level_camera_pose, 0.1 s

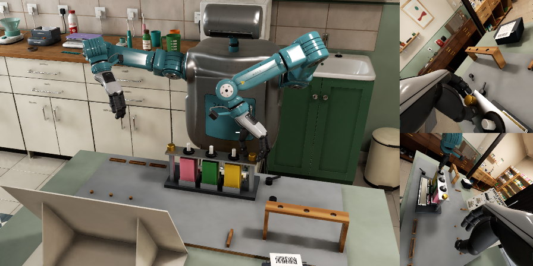R -280 581 1263, 1 100 1, 51 0 -86, 32, tips 15 23 124, 24 70 125, 6 70 125. L 164 669 1129, 0 100 1, -87 0 49, 31, tips 15 -24 124, 24 -70 125, 6 -70 125. Base. Camera 834, 0 46 89, 100 0 0
R430645566501600501551500414032t500500500i500500500m500500500 L541667532500600501413500549031t500500500i500500500m500500500 B500500500

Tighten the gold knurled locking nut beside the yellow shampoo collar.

L541667532500600501413500550017t500493500i499505500m500505500
